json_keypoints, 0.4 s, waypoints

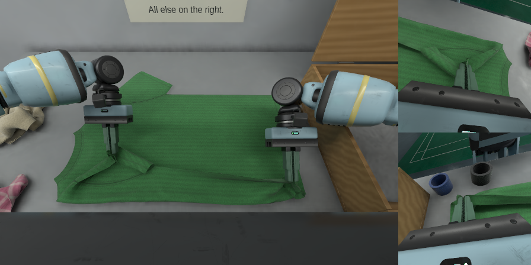R 336 -231 62, -87 -1 -50, -1 100 1, 3. L 420 242 50, -74 0 -68, 0 100 0, 3. Base. Head 0 57. Camera 180 0 506, 54 0 -84, 0 -100 0
{"right": {"points": [440.4, -229.7, 121.7, 336.6, -242.3, 61.6, 336.3, -219.1, 61.8]}, "left": {"points": [507.8, 242.2, 131.6, 419.6, 253.7, 50.2, 419.6, 230.2, 50.3]}, "base": [0.0, 0.0, 0.000], "head": [-0.001, 0.999]}

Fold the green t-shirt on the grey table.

{"right": {"points": [444.9, -228.2, 123.4, 341.8, -247.2, 62.7, 341.0, -214.0, 62.7]}, "left": {"points": [512.0, 241.6, 131.0, 424.5, 257.8, 48.8, 424.7, 224.3, 48.8]}, "base": [0.2, 0.0, 0.000]}
